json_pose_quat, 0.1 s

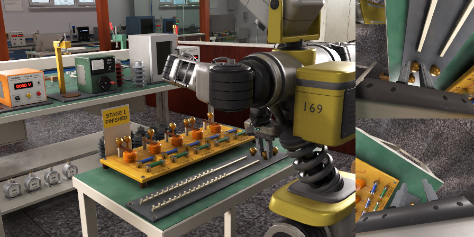R 339 -416 148, 0 0 -100, -70 -71 0, 40. L 240 -184 23, 0 -24 -97, 100 1 0, 23. Base. Camera -460 820 483, 73 -63 -27, -66 -75 -3
{"right": {"position": [0.339, -0.416, 0.148], "rotation": [0.002, -0.926, 0.378, 0.002], "gripper": 0.040}, "left": {"position": [0.240, -0.184, 0.023], "rotation": [0.087, 0.699, 0.705, -0.086], "gripper": 0.023}, "base": [0.000, 0.000, 0.000]}

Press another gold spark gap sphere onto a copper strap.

{"right": {"position": [0.335, -0.409, 0.147], "rotation": [0.002, -0.933, 0.359, 0.007], "gripper": 0.037}, "left": {"position": [0.241, -0.183, 0.036], "rotation": [0.088, 0.695, 0.708, -0.086], "gripper": 0.000}}
